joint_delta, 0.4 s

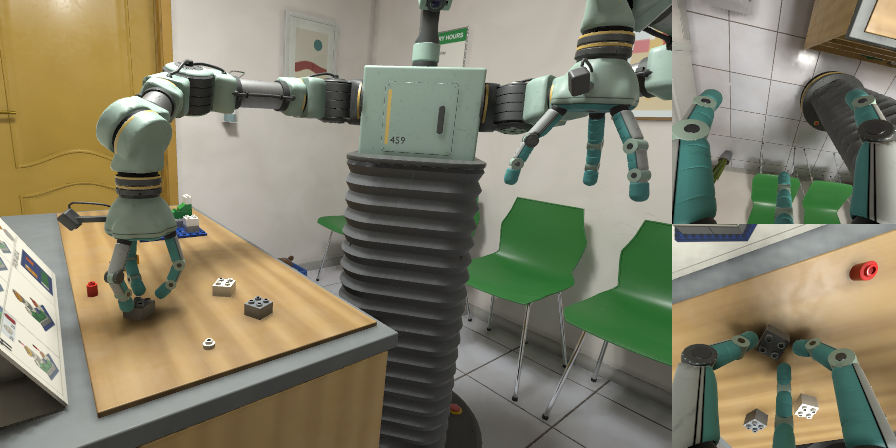R joints 91 45 -110 70 -108 86 -4, 580 -372 41, 0 0 -100, -100 -6 0, 39, tips 0 -42 147, 17 10 147, -18 10 147. L joints 104 44 -88 103 -120 123 -73, 481 227 250, 0 0 -100, 0 -100 0, 142, tips 0 82 147, 71 -41 147, -71 -41 147. Torso joints 343. Base. Camera 1067 27 298, -95 -21 -23, -22 97 6

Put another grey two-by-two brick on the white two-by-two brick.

R483497503493500484504476t500509500i493496500m507496500 B500500500
